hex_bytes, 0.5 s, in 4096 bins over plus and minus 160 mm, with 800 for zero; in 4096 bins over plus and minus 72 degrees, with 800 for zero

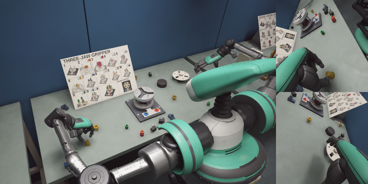R 479 728 1137, 0 100 0, -100 0 -10, 96, tips 15 -35 109, 21 128 109, 4 128 110, -13 129 106, -30 124 85. L -230 786 635, 1 100 0, -72 0 -69, 15, tips 15 -26 124, 15 -68 125, 6 -43 74, -10 -40 66, -21 -39 60. Base. Camera 840, 1 62 78, 100 -2 0

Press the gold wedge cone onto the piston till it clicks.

80080080080080080000B8008008008008008008008008008008008008008008008037FC925800800800D7A800800800800800800800800800800800800800800800800800800
